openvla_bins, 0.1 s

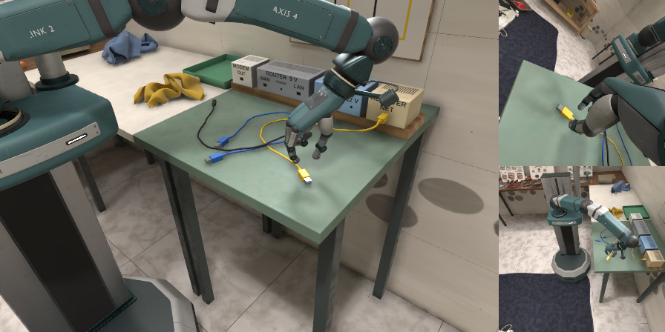R 113 -21 672, 4 77 64, -97 19 -16, 15, tips 15 26 124, 15 68 125, 6 44 75. Base. Camera 417, -7 -82 -56

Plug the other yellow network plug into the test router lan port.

127 136 129 128 128 128 40 128 128 128 128 128 128 128 128 128 128 128 128
